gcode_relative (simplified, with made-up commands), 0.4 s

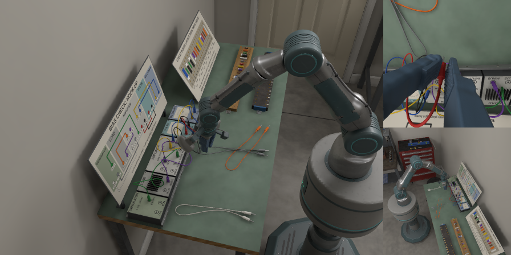R 578 85 165, 12 -10 -99, 31 95 -6, 10. Base. Camera 252 995 1328, 26 -63 -73, -94 -33 -5

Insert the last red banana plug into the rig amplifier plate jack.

G91 G1 X68.3 Y-27.5 Z-6.3 A1.0 B-14.4 C-0.5 S0.0
